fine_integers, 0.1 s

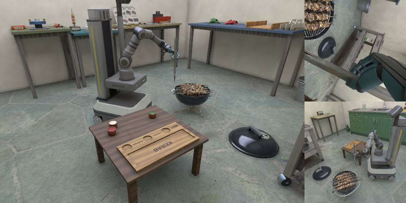R 434 242 602, 38 -77 -52, 90 44 0, 12, tips 14 26 104, 17 51 105, 4 50 105. Base. Camera 891 -1418 1019, -34 83 -44, 93 38 -1
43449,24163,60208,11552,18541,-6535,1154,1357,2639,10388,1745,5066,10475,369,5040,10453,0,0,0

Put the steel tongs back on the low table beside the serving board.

43449,24192,60231,11558,18545,-6541,0,1384,4350,9783,1668,3968,10074,391,4472,10165,-1,-955,-258
